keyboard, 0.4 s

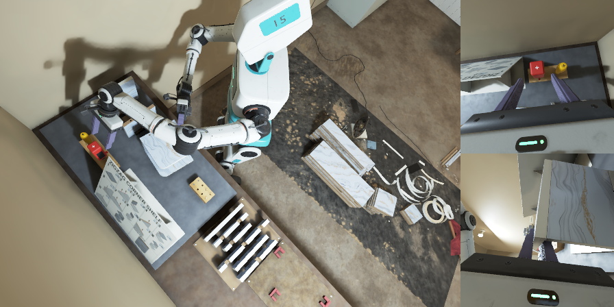R -38 1149 476, -5 0 -100, 0 100 0, 17. L -341 1055 406, -31 90 -30, -70 0 72, 75. Base. Camera 1317, 17 93 33, 98 -18 0

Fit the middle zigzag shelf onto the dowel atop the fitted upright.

R> z23
